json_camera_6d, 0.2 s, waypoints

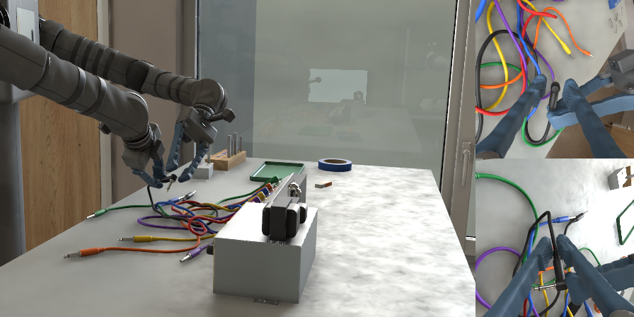R -188 48 1356, 13 55 82, 33 -81 49, 7. L -136 28 1337, -25 75 -62, -64 -61 -47, 25. Camera 388, 2 -98 -18
{"right": {"position": [-0.188, 0.048, 1.356], "rotation": [-0.935, -0.207, 0.287, 0.329, -0.807, 0.491], "gripper": 0.007}, "left": {"position": [-0.136, 0.028, 1.337], "rotation": [0.727, -0.274, -0.629, -0.639, -0.606, -0.474], "gripper": 0.025}}

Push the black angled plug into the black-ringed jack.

{"right": {"position": [-0.188, 0.048, 1.356], "rotation": [-0.935, -0.206, 0.288, 0.329, -0.807, 0.491], "gripper": 0.000}, "left": {"position": [-0.142, 0.037, 1.329], "rotation": [0.735, -0.284, -0.616, -0.637, -0.601, -0.482], "gripper": 0.025}}
